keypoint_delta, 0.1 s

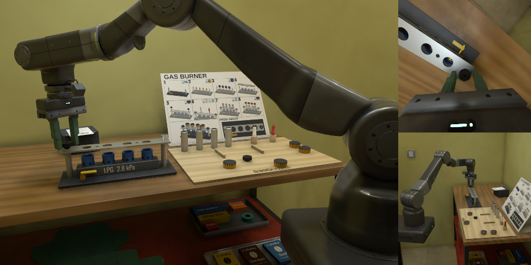R -354 215 775, 0 100 0, -54 0 -84, 39. Base. Camera 325, 0 24 97, 100 1 0

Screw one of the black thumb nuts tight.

R500500500489500482511500517 B500500500
